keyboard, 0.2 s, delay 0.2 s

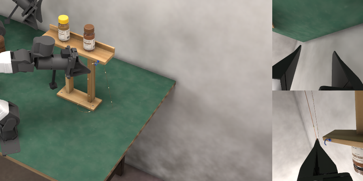R -107 1058 1293, 94 19 29, -29 -4 96, 0. L -385 1196 1800, 76 63 -14, 10 10 99, 75. Camera 1329, 5 66 75, 100 -7 0

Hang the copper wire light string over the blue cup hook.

R> a7 w7 e3
